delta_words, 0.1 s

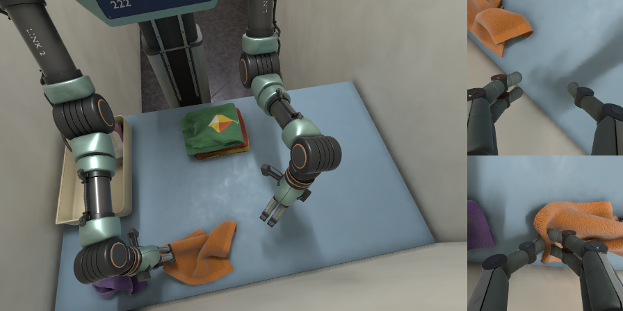R -201 700 -25, 22 97 -4, 84 -17 51, 0, tips 0 -7 142, 12 10 145, -12 10 145. L 115 607 108, -17 95 -26, 60 31 74, 61, tips 0 39 146, 12 -38 147, -12 -38 147. Base. Camera 760, 0 92 40, 100 0 0

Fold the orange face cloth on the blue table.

R left 16 up 2 away 4 ccw 2 tipright 3 close 1t500520489i500481491m500481491 L right 0t500501500i500500500m500499500 B500500500
